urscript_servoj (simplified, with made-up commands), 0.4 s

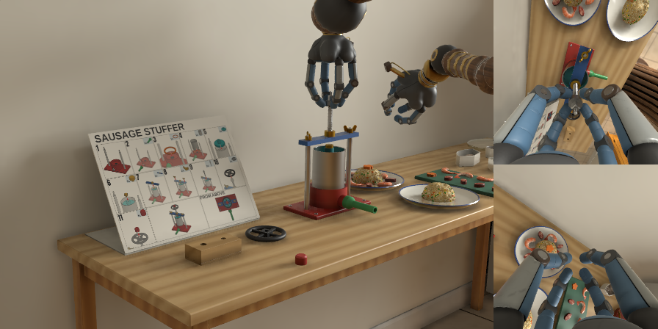R joints 76 -20 -35 109 7 -42 61, 582 -500 248, 70 -37 -61, -41 -91 8, 28, tips 0 -24 179, 24 0 179, 0 24 179, -23 0 179. L joints -13 42 -49 69 31 -98 110, 625 -202 305, -1 0 -100, -62 -78 0, 28, tips 0 24 179, 24 0 179, 0 -24 179, -24 0 179. Torso joints 660. Base. Camera -421 1427 591, 62 -75 -24, -77 -64 0
right: servoj([1.3350, -0.3552, -0.6129, 1.9029, 0.1279, -0.7320, 1.0566])
right: rq_move(219)
right: set_thumb([0.000, -0.024, 0.179])
right: set_index([0.024, 0.000, 0.179])
right: set_middle([0.000, 0.024, 0.179])
right: set_ring([-0.023, 0.000, 0.179])
left: servoj([-0.2233, 0.7412, -0.8605, 1.2006, 0.5442, -1.7184, 1.9196])
left: rq_move(219)
left: set_thumb([0.000, 0.024, 0.179])
left: set_index([0.024, 0.000, 0.179])
left: set_middle([0.000, -0.024, 0.179])
left: set_ring([-0.024, 0.000, 0.179])
set_torso([0.660])
set_base([0.000, 0.000, 0.0000])

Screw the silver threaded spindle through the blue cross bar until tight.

right: set_thumb([0.000, -0.023, 0.179])
left: rq_move(245)
left: set_thumb([0.000, 0.007, 0.170])
left: set_index([-0.001, 0.000, 0.165])
left: set_middle([0.000, 0.000, 0.165])
left: set_ring([0.001, 0.000, 0.165])
set_base([0.000, 0.000, -0.0001])
